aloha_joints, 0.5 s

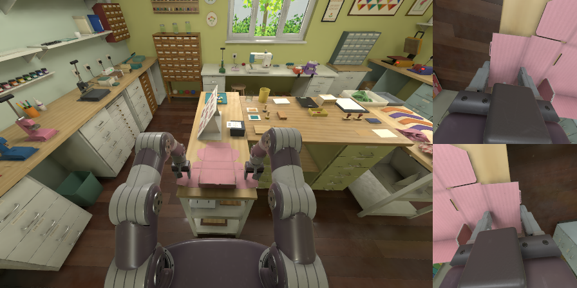R joints 2 56 -3 97 -2 29 1, 507 -210 24, 0 -2 -100, -2 -100 2, 63. L joints 1 46 21 79 -3 34 0, 514 199 25, -1 3 -100, -2 -100 -3, 63. Torso joints 770. Base. Camera 26 0 769, 72 0 -70, 0 -100 0
[0.010, 0.795, 0.372, 1.381, -0.046, 0.601, 0.007, 0.67, 0.038, 0.982, -0.046, 1.689, -0.041, 0.515, 0.016, 0.67, 0.770, 0.000, 0.000, 0.000]

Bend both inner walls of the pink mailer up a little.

[-0.004, 0.716, 0.348, 1.414, 0.111, 0.675, -0.107, 0.64, 0.023, 0.898, -0.063, 1.721, 0.133, 0.585, -0.121, 0.64, 0.770, 0.000, 0.000, 0.000]
